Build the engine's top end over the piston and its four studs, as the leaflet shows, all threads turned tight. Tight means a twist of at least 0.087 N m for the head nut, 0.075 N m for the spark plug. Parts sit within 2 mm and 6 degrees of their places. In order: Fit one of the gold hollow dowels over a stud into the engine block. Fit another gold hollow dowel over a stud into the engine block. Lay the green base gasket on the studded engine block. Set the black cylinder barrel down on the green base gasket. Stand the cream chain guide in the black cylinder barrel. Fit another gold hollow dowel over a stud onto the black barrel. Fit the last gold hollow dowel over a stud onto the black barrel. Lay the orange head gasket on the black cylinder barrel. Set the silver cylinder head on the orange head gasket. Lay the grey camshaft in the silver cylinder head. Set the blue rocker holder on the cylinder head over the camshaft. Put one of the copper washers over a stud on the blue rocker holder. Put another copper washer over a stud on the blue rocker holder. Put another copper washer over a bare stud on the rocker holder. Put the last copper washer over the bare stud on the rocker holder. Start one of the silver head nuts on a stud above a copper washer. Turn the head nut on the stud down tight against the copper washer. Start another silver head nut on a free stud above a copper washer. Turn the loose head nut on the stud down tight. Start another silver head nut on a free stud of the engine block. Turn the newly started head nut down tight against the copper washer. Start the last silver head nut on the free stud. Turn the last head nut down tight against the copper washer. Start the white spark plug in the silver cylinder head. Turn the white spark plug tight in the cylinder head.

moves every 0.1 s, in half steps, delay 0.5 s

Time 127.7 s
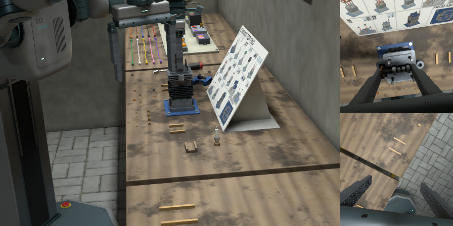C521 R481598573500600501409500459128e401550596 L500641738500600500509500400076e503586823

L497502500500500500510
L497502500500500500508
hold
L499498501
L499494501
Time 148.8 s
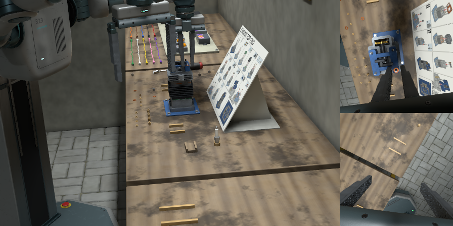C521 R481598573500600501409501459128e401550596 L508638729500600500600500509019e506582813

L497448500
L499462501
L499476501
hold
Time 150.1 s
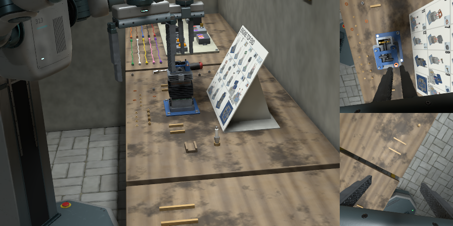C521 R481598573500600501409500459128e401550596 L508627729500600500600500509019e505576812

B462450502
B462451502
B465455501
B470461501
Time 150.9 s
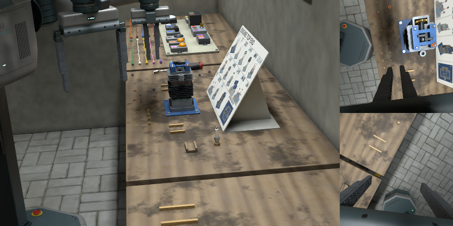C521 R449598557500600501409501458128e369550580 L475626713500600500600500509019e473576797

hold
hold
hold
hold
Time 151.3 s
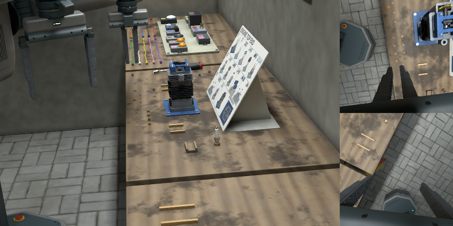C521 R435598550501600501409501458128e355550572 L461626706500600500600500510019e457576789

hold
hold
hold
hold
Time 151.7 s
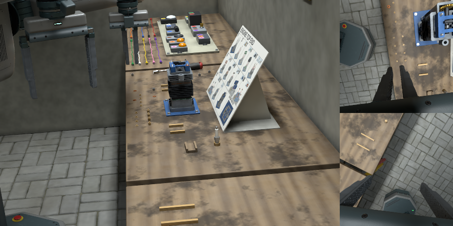C521 R435598550500600501409500458128e354550572 L460627706500600500600500510019e456576789

hold
hold
L502496521
L508496545
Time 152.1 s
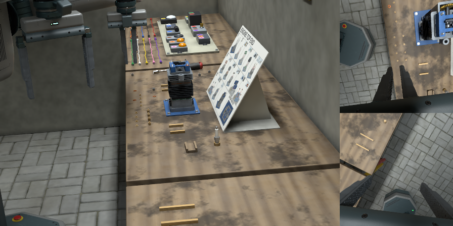C521 R434598549500600501409501458128e354550572 L459627706500600500600500510019e456576789

L514512583
L518534611
L522554631
L522564636
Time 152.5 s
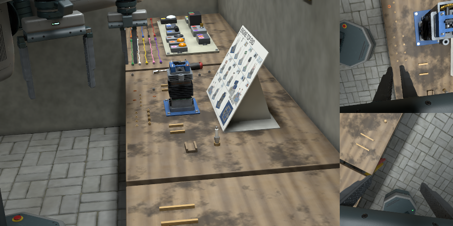C521 R434598550500600501409500458128e354550572 L460627706500600500600500510019e456576789

L523572638
L522576636500502500503e437536611
L522580633
L520584629
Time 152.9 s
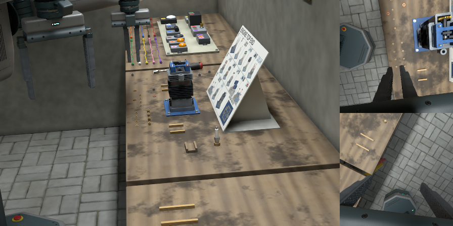C521 R434598549500600501409501458128e354550572 L461628714500600500600500510019e454579800

L520590626
L520594621
L516596607
L514594589
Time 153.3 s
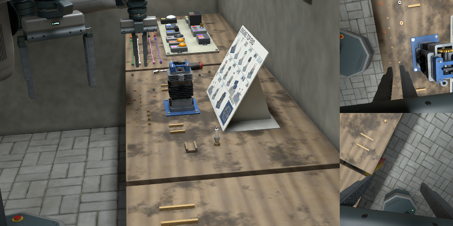C521 R434598550500600501409501458128e354550572 L467640739500600500600500509019e445586821

L510582563
L506568541
L501548523
L501532511
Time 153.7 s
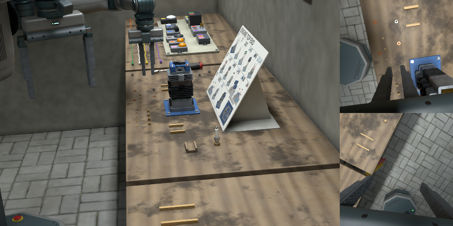C521 R434598550500600501409501458128e354550572 L471655760500600499600500509022e433591837

L499516504
hold
hold
hold
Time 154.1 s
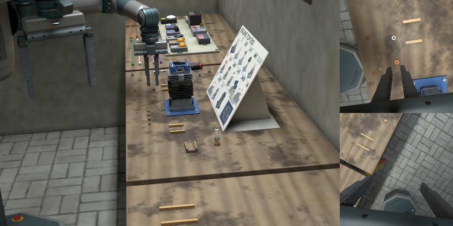C521 R434598550500600501409500458128e354550572 L473670773500600499600501509022e426595844

hold
hold
L497496497
L498496496
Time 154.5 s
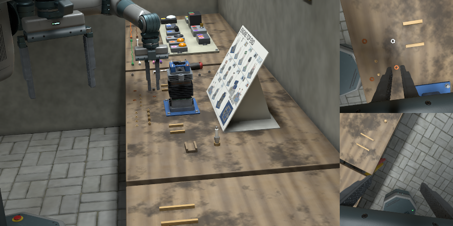C521 R434598550500600501409500458128e354550572 L473675774500600500600500509022e425596844

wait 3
L497514500
L497528500
L497536500
L499532499
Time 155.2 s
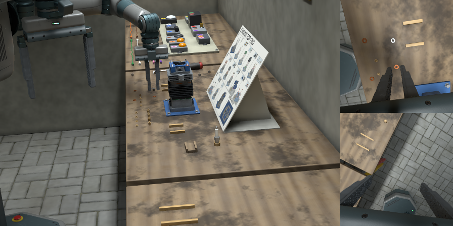C521 R434598550500600501409500458128e354550572 L473674774500600500600500509022e426596844

L499524499
L497516500
hold
hold
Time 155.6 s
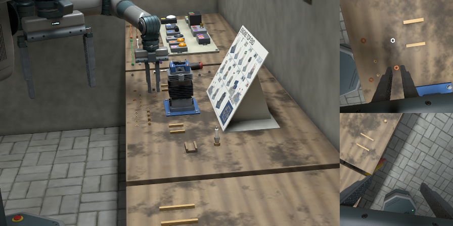C521 R434598550500600501409500458128e354550572 L473677774500600500600500509022e426597844

hold
L499500499500500500478
hold
hold
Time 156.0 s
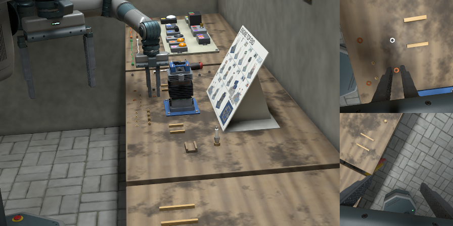C521 R434598550500600501409500458128e354550572 L473682774500600500600500509022e426598843

hold
hold
L499500501
hold
hold
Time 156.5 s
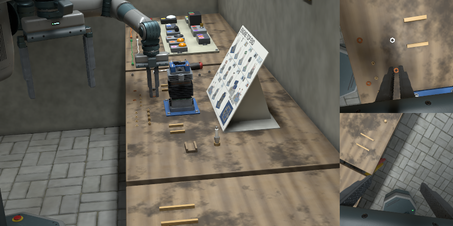C521 R434598550500600501409500458128e354550572 L473682773500600500600500509013e426598843

L497474500e503484500
L497442500e500476503
L499398499
L497368500
L499348499
L501342496501498501500
L514350472501492501500
L531364445501486501500
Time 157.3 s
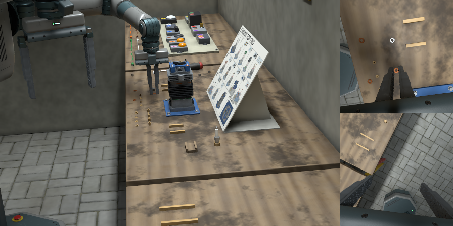C521 R434598550500600501409500458128e354551572 L474677774500600499600500509013e426596844

L553390413501482501500
L566418392501480499500e593466390
L570446385501480499500
L566466389500482497500
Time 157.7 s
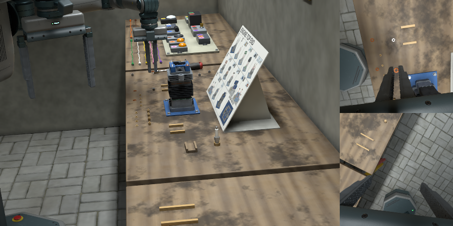C521 R434598550500600501409500458128e354551572 L474655773500600499600500509013e425591844

L555484407500486497500
L542496427500490497500
L527506452499492499500
L514510472
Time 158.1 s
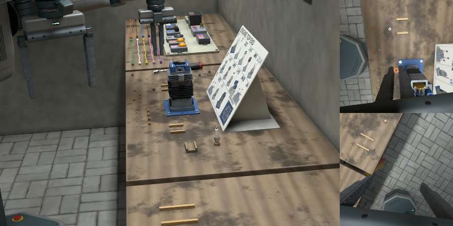C521 R434598550500600501409500458128e354551572 L483635759499600500598501520013e437586832

L505508488
hold
hold
hold
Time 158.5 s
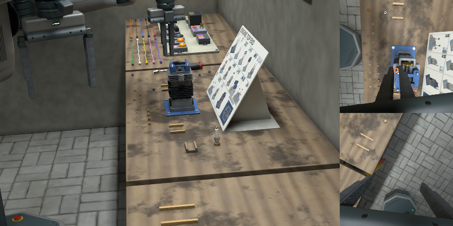C521 R434598550500600501409500458128e354551572 L491632745500600500596500527013e447583816

Re507496501 L497504500
L497508500
L497512500
L497512500
L499512501
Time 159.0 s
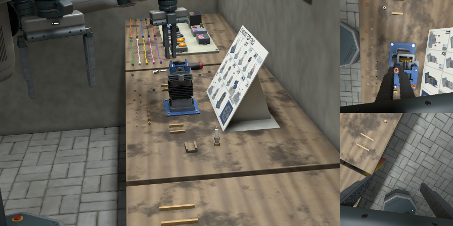C521 R434598550500600501409500458128e354551572 L493634741500600500596500529013e449583813

L500512500
L497512500
L497510500
hold
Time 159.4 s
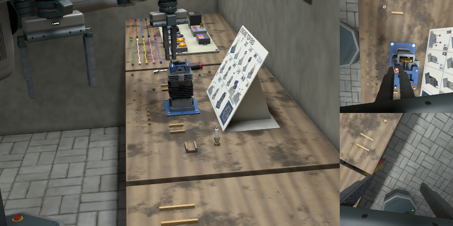C521 R434598550500600501409500458128e353550571 L493635741500600500596500529013e449583813

hold
L497502500500500500510
L497502500500500500506
L499496501
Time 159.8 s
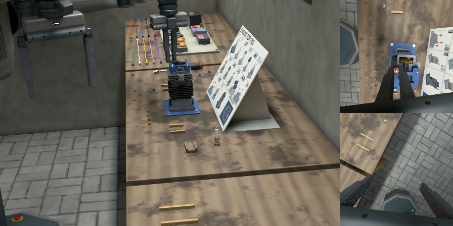C521 R434598550500600501409500458128e353550571 L493638741500600500596500529013e449584813

L494474503500504500500
L485452508500508500500
L450450528500520500500
L410470551500532500500
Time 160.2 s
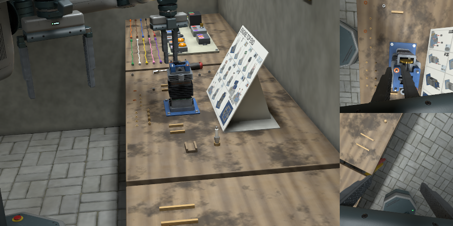C521 R434598550500600501409501458128e353550571 L493638741500600500596500529022e449584813

L383508569500544500500
L373538577500548500500
L376568574501550501500e429526595
L384590568501550501503e430528585
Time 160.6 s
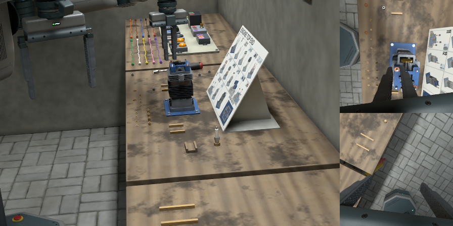C521 R434598550500600501409500458128e354550571 L492634742500600500597500526019e448583814

L398612559500550503500e431532573
L413624548500548503500e441532562
L435628536500546503500e455534543
L457622523499540501500
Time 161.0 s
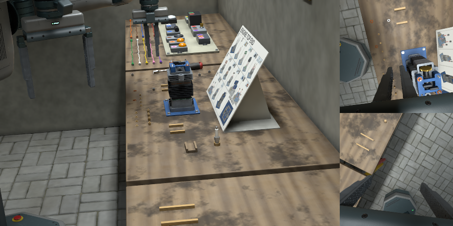C521 R434597550500600501409501458128e353550571 L474635753501600500600499503019e440584827

L475604512500530500500
L487584505500520500500
L493558502
L497536500
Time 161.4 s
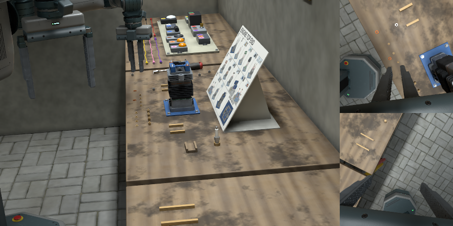C521 R434598550500600501409500458128e354550571 L458654763501600500597499474022e429589841

L497516500
L497506500
hold
hold
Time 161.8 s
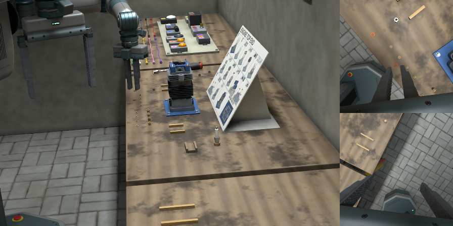C521 R434598550500600501409500458128e354550571 L454671765500600500591500458022e425594845

hold
L497514500
L497528500
L497536500
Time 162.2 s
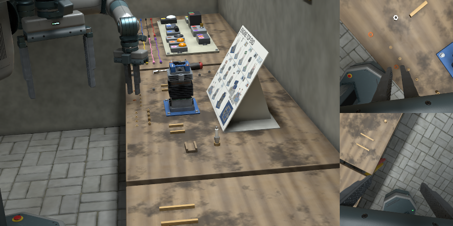C521 R434598550500600501409500458128e354550571 L454675765500600500590500457022e425595844

L499532501
L499522499
L500514500
hold
L497502500
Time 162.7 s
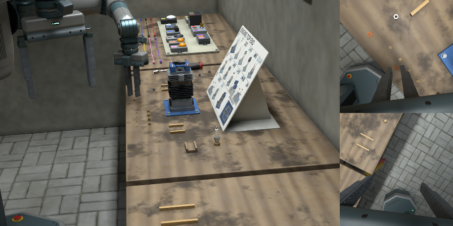C521 R434598550500600501409500458128e354550571 L454678765500600500590500457022e425596844

hold
L497502500500500500478
hold
hold
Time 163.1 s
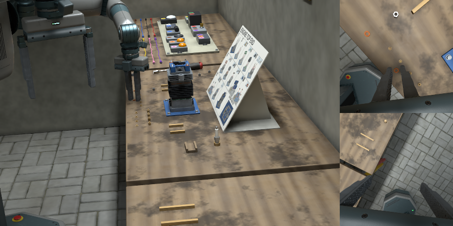C521 R434598550500600501409500458128e354550571 L454682765500600500590500457022e425598844

hold
hold
hold
L500474500
L501442499
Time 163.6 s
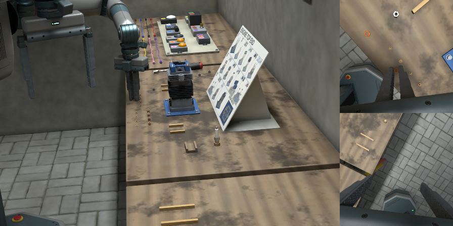C521 R434598550500600501409500458128e354550571 L454682765500600500590500457013e425598844

L508398497
L515368492
L529352486e522458485
L544348478
L564356472
L582364464
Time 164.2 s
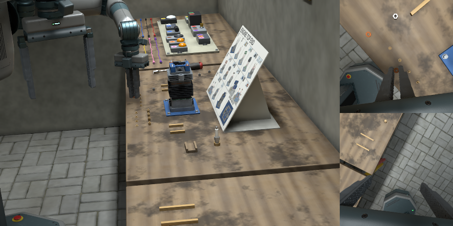C521 R434598550500600501409500458128e354550571 L455677765500600500590500457013e425597844

L600382459
L614398452
L628422446e572468403
L635444441e573468390
